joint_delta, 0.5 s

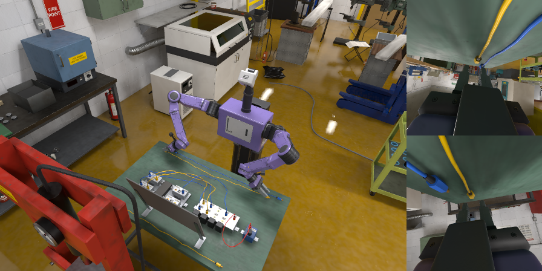R joints 130 65 14 128 -91 -116 11, 361 -471 893, 5 -78 -62, 100 7 0, 26. L joints 116 32 31 132 -59 -116 44, 313 328 893, -5 79 -61, -100 -6 0, 26. Torso joints 767. Base. Camera 1423 556 2244, -64 -42 -64, -56 83 2

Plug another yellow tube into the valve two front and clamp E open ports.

R476481513484516508518500 L490502499497488505501500 B500500500
